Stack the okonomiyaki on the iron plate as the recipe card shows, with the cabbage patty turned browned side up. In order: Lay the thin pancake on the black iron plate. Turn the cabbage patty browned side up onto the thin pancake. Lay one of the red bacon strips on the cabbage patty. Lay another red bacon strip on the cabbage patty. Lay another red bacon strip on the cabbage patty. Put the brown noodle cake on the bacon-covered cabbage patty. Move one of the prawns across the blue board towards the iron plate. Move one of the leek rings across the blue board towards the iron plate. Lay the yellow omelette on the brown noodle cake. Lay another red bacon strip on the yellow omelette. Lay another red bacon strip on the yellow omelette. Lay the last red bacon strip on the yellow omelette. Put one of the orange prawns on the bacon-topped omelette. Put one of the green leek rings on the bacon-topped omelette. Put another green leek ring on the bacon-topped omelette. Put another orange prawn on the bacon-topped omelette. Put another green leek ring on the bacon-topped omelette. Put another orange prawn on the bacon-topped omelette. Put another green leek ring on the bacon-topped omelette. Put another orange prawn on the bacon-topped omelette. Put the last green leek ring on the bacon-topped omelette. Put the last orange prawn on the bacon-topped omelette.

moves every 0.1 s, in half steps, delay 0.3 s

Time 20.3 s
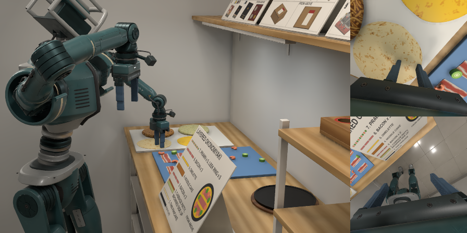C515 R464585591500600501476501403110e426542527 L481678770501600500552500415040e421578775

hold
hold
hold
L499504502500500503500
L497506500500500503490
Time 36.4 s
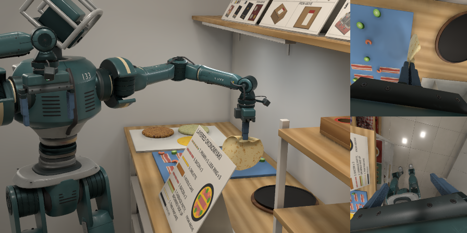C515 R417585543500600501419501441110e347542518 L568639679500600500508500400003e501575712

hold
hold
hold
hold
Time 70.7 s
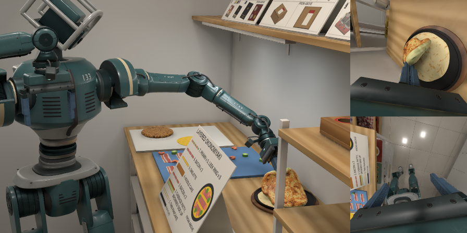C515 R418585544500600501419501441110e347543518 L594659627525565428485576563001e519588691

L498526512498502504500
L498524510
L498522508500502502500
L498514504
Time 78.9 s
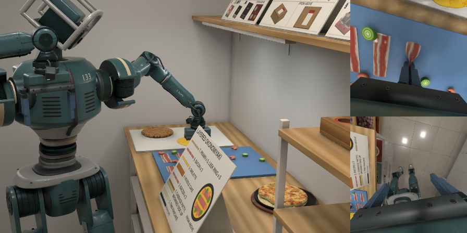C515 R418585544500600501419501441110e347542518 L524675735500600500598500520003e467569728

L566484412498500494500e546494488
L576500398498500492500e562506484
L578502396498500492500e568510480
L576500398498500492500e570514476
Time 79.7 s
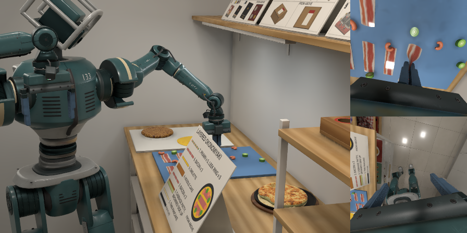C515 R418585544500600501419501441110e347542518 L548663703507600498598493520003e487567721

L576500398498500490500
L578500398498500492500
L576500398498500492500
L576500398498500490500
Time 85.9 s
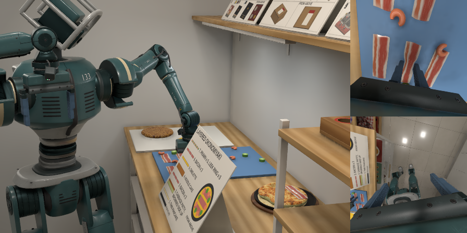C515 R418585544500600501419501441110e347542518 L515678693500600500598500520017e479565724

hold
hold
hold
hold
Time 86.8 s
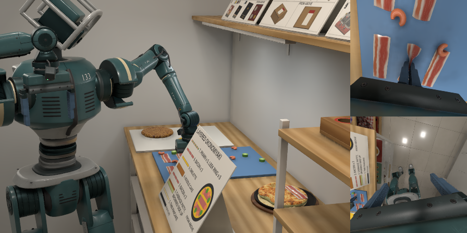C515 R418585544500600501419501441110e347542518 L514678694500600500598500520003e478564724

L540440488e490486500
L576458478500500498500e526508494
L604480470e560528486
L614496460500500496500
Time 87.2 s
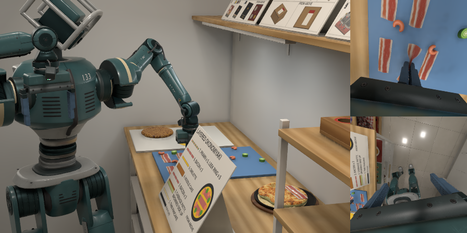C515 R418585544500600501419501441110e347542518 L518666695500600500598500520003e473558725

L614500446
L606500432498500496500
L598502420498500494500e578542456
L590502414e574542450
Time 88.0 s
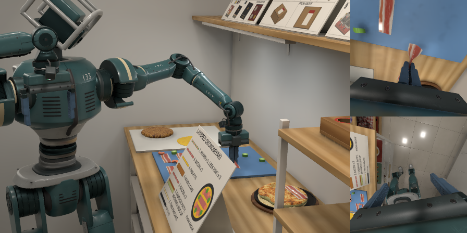C515 R418585544500600501419501441110e347542518 L562663667504600499598496520003e506574708

L576500400500500494500
L576500400
L576500402498500496500
L572504406
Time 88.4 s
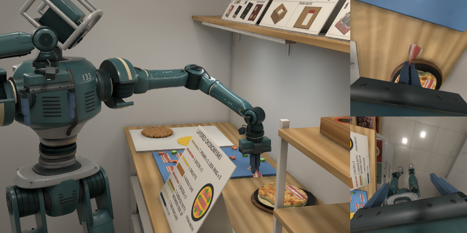C515 R418585544500600501419501441110e347542518 L579663645507600499598494520003e520582690

L554518428500500496500
L536532452
L520532480
L508528496500500498518
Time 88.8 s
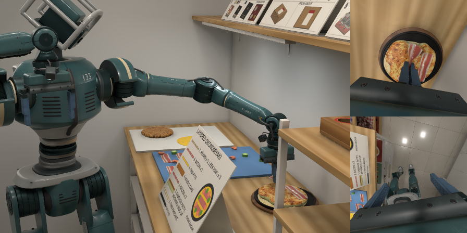C515 R418585544500600501419501441110e347542518 L594665625508600498598493520003e528590665

hold
L500504500500500498500
hold
L500500500500500500521
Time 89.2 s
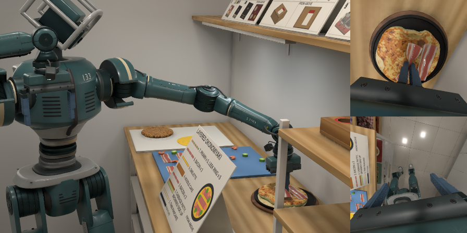C515 R418585544500600501419501441110e347542518 L596670622509600498598492520015e528594657

hold
L500498500
hold
hold
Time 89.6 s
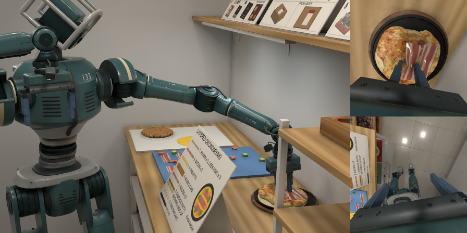C515 R418585544500600501419501441110e347542518 L596670622509600498598491520039e528594657

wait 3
L496476506
L486454518e502466550
L464462550e494458588
L440486578500500502500e478466616
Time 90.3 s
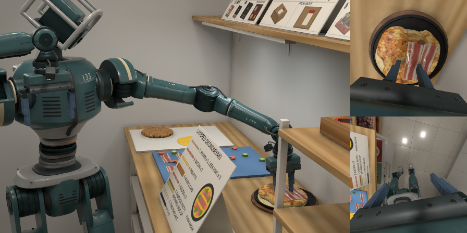C515 R418585544500600501419501441110e347542518 L596669623509600498598491520042e528593659

L430496594500500504500
L426500598
L424500598502502504500
L424500598
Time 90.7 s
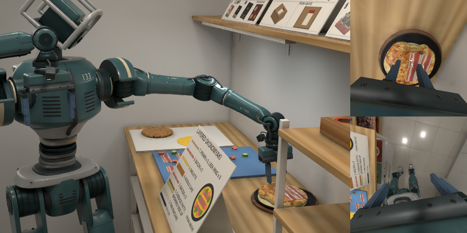C515 R418585544500600501419501441110e347543518 L587663635509600498598492520042e524585682

L424500598500500504500
L424500598500500504500
L420500594500502504500
L412500586500502504503e428462560
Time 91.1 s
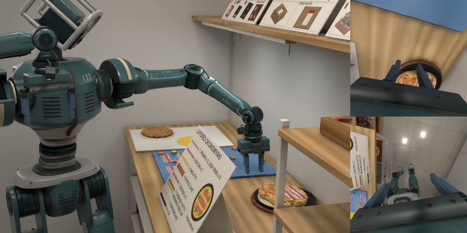C515 R418585544500600501419501441110e347543518 L570663656507600499598493519042e511577703

L404500576502500504500e422466556
L398500566502500504500
L392500554500500506500
L386500542
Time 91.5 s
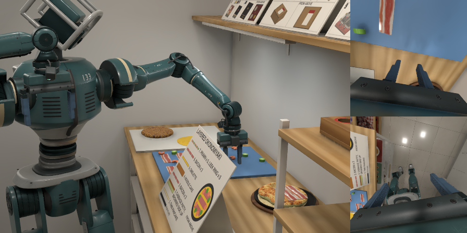C515 R418585544500600501419501441110e347542518 L551663676505600499598495518045e495568717

L382502528502502504500e428464522
L380502516502502504500e428468518
L386502510e438464508
L394502510500500504500e462448494
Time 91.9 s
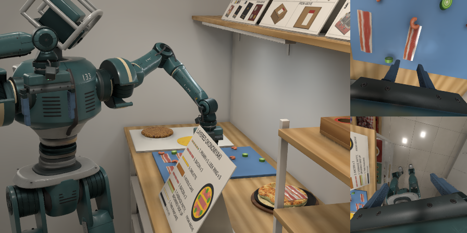C515 R418585544500600501419501441110e347542518 L527663687503600499598498518045e478559724

L416502506e488448484
L442500504e500462482
L472500502500500502500
hold
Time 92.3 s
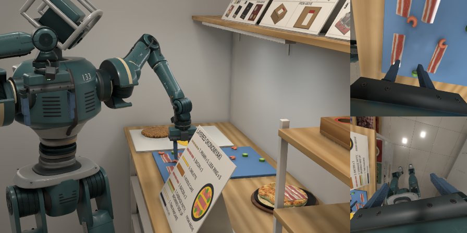C515 R418585544500600501419501441110e347542518 L502664689501600500598499517045e469549723

hold
L500500500
L500504500
L502526498500498500500e534510496
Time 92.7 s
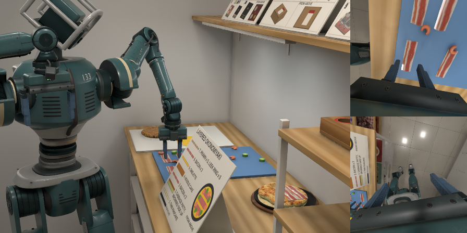C515 R418585544500600501419501441110e347542518 L497664690500600500598500517045e469547722

L504548496500496500500e552530498
L502556496
L502552498
L500540500
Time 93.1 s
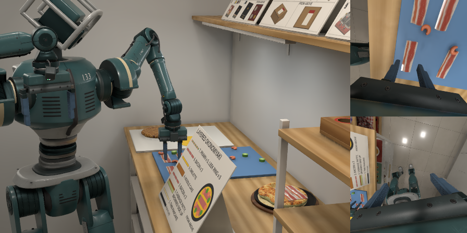C515 R418585544500600501419501441110e347542518 L497668689500600500598500518045e475550722

L500526500
L500512500
hold
L500506500500498500460
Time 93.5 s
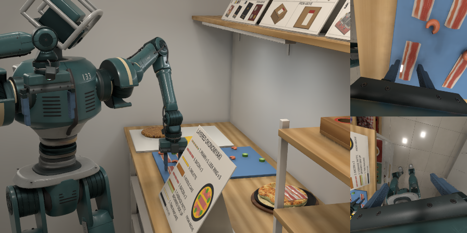C515 R418585544500600501419501441110e347542518 L497678689500600500598500519045e480558723

L500506500500500500460
L502506500500500500460
L504506500500500500490
L502506500500500500490
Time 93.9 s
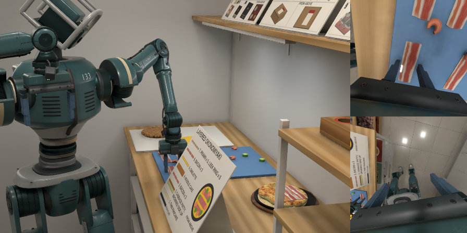C515 R418585544500600501419501441110e347542518 L497678689500600500598500520037e479558723

L504506502500500500490
L502506502500500500491
L500506502502500500494
L500506500502500502495
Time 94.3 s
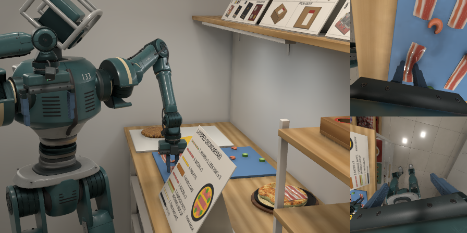C515 R418585544500600501419501441110e347542518 L497678689500600499598500520014e480558723

hold
L502506502500500500500
hold
hold
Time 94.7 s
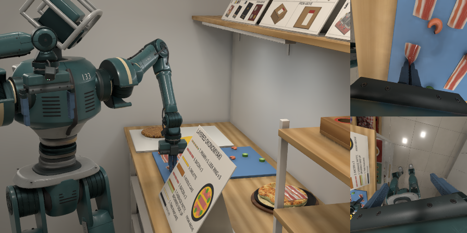C515 R418585544500600501419501441110e347542518 L497678689499600500598501520003e480558723

L502506502500500500490
hold
hold
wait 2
L502478502
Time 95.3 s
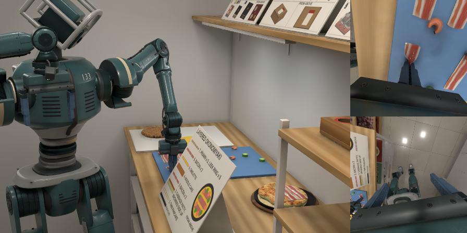C515 R418585544500600501419501441110e347542518 L497678689500600499598500519003e480558723

L502452502
L502434498
L510430498e468440486
L542442498e488458484
L580460494e516484486
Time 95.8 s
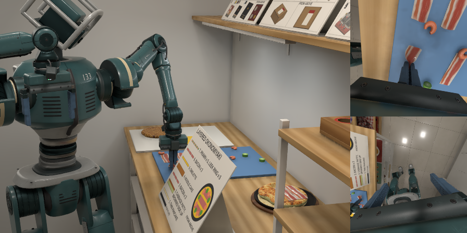C515 R418585544500600501419501441110e347542518 L498669689500600500598500520003e476550721

L608480490e540514492
L620494488e554536494
L624500482e562546492
L622500474e566550486
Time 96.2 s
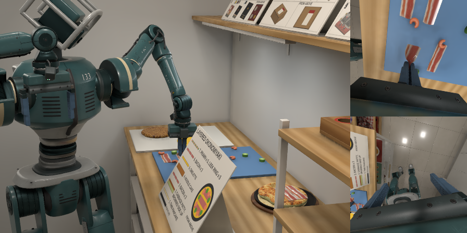C515 R418585544500600501419501441110e347542518 L513660688499600500598501520003e478546718

L616502458e572552478
L610502442e574556470
L600502426e572558462
L590502416
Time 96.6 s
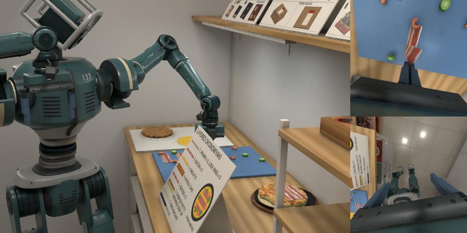C515 R418585544500600501419501441110e347542518 L540660682499600500598501519003e493557715

L580500406
L572500398
L566502394
L564502392
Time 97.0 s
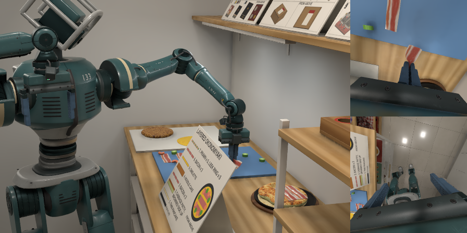C515 R418585544500600501419501441110e347543518 L560660663499600500598501519003e509570705

L564502392
L564502394e544556398
L560506400e538546388
L554514410500500498500e526536390
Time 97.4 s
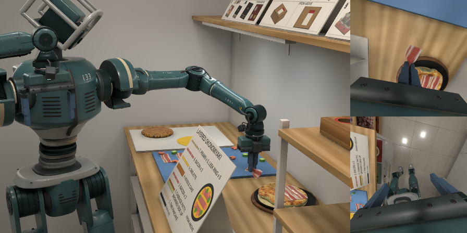C515 R418585544500600501419501441110e347542518 L575660640499600500598501519003e521585688

L534534442
L516548476
L506544496
L502530500500500498539
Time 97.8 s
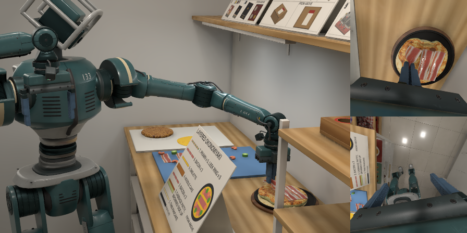C515 R418585544500600501419501441110e347542518 L586663621499600500598501520003e527594665

L500516502
hold
hold
hold
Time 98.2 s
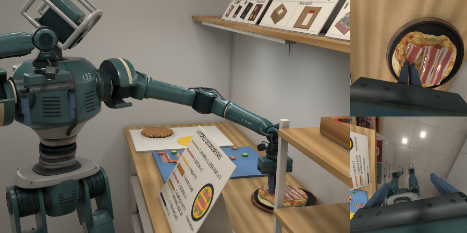C515 R418585544500600501419501441110e347542518 L586671620500600500598500520014e527597662

hold
hold
hold
hold
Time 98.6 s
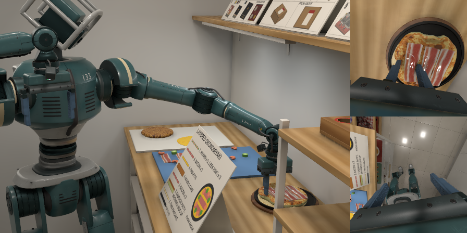C515 R418585544500600501419501441110e347542518 L586671621500600500598500520042e527597662

hold
L500474502
L496452510500500500503
L480456544500504498500
L462474580500508498504
L452488602500510496500
L448496610500510496503
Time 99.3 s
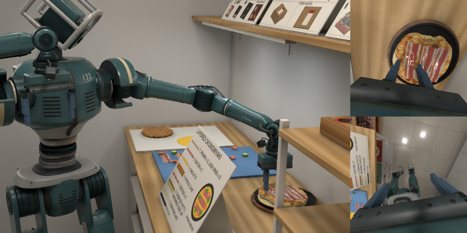C515 R418585544500600501419501441110e347542518 L585664622500600500598500519045e526593670

L446498610500512498500
L446498610500512498504
L446500612500510496500
L446500612500510496503e442432562
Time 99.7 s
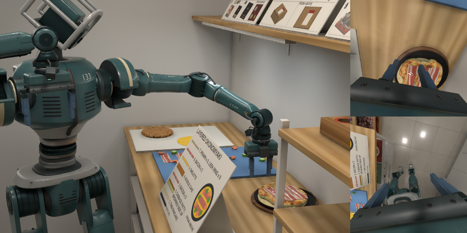C515 R418585544500600501419501441110e347542518 L575662645504600500599496512052e518581694

L446498610500510496500e440440554
L446498610500510498503
L450498606500510498500
L454498596500510496500
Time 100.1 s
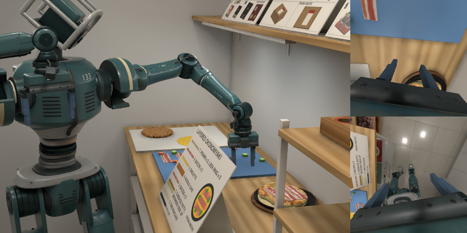C515 R418585544500600501419501441110e347542518 L563662669507600500600493503059e505566708

L464498574500508498500
L474500552502506498500
L488502526
L496500510500500500503
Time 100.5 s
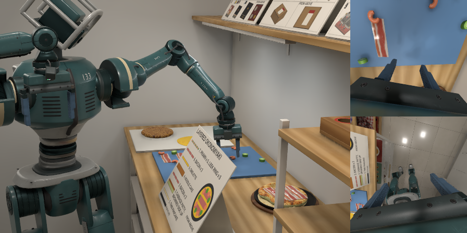C515 R418585544500600501419501441110e347542518 L552661692510599499599490496062e494557715

hold
hold
hold
hold
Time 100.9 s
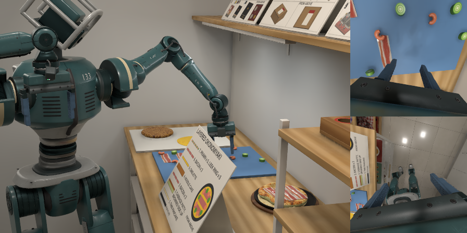C515 R418585544500600501419501441110e347542518 L549661697511599499599489494065e492555716

B499501503
B497503511
B493506523
B489510536
B486513547
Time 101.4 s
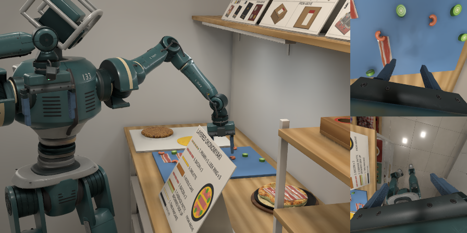C515 R419585545500600501420501440110e349542518 L549661699511599499599489496065e491555718

B484515556
B482516563
B480517569
L500500500 B478519573
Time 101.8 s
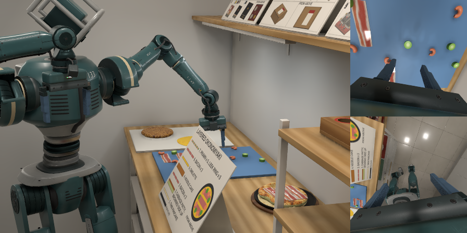C515 R431585556500600501429501429110e365542520 L538661727511599501599489509065e478555737

B478519575
B478519575
B479518573
B480517568
